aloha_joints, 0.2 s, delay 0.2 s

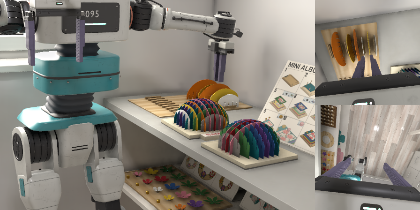R joints 115 53 -83 122 118 -103 74, 329 -200 325, 0 1 -100, 0 -100 -1, 128. L joints 78 60 99 82 -84 -92 -57, -41 714 129, 1 -1 -100, 100 -8 1, 20. Torso joints 390. Base. Camera 1662 -773 573, -80 55 -25, 56 83 4
[1.357, 1.049, 1.720, 1.436, -1.464, -1.609, -0.998, 0.15, 2.012, 0.918, -1.452, 2.138, 2.063, -1.803, 1.296, 1.00, 0.390, 0.000, 0.000, 0.000]

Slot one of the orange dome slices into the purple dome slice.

[1.324, 1.235, 1.810, 1.215, -1.496, -1.537, -0.967, 0.15, 2.013, 0.917, -1.453, 2.138, 2.062, -1.804, 1.297, 1.00, 0.390, 0.000, 0.000, 0.000]
